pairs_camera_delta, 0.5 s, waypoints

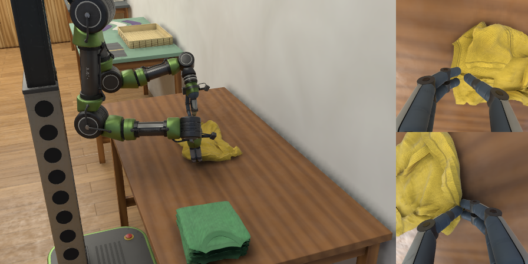R -3 99 1757, 11 72 68, 3 68 -73, 0, tips 0 -8 144, 12 5 146, -12 5 145. L -24 -81 2038, 3 90 43, 31 40 -86, 5, tips 0 12 145, 12 -10 146, -12 -11 146. Base. Camera 876, -3 -90 -43

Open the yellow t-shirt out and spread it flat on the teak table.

R: position x=+0 y=+0 z=+0 thumb thumb_x=+0 thumb_y=+10 thumb_z=-4 index index_x=+0 index_y=-9 index_z=-4 middle middle_x=+0 middle_y=-6 middle_z=-2 | L: position x=-5 y=+37 z=+24 rotation rx=+0.2 ry=+0.0 rz=+0.0 thumb thumb_x=+0 thumb_y=+0 thumb_z=+0 index index_x=+0 index_y=+0 index_z=+0 middle middle_x=+0 middle_y=+0 middle_z=+0 | base forward=+0 left=+0 turn_left=+0.0
